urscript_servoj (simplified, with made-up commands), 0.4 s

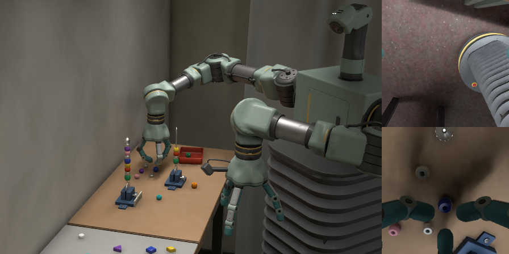R joints 66 88 -80 101 -121 91 31, 353 -547 35, 0 0 -100, -71 70 0, 27, tips 0 -22 133, 19 11 132, -18 10 132. L joints 103 36 -92 101 -117 114 -63, 495 170 202, 0 0 -100, 0 -100 0, 142, tips 0 82 147, 71 -41 147, -71 -41 147. Torso joints 328. Base. Camera 1225 1135 844, -49 -81 -34, -86 51 2
right: servoj([1.1522, 1.5370, -1.3926, 1.7693, -2.1050, 1.5955, 0.5438])
right: rq_move(207)
right: set_thumb([0.000, -0.022, 0.133])
right: set_index([0.019, 0.011, 0.132])
right: set_middle([-0.018, 0.010, 0.132])
left: servoj([1.7901, 0.6341, -1.6108, 1.7580, -2.0376, 1.9890, -1.1006])
left: rq_move(0)
left: set_thumb([0.000, 0.082, 0.147])
left: set_index([0.071, -0.041, 0.147])
left: set_middle([-0.071, -0.041, 0.147])
set_torso([0.328])
set_base([0.000, 0.000, 0.0000])

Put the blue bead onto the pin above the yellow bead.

right: servoj([1.1327, 1.5316, -1.4032, 1.7658, -2.0983, 1.5536, 0.5639])
set_base([0.000, 0.000, 0.0004])
